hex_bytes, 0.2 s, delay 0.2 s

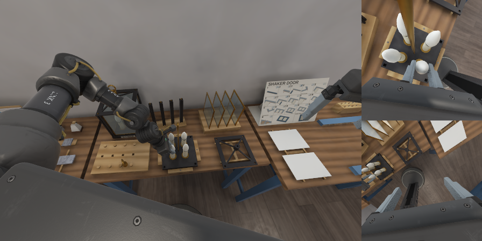R 392 268 215, 0 100 0, 97 0 -25, 110. L -47 643 316, 41 91 11, 27 -1 -96, 30. Base. Head 14 52. Camera 774, 0 79 62, 100 0 0

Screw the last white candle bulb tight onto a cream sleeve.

8008008008008008000007FC7F3800613800C1EC4B800800800800800
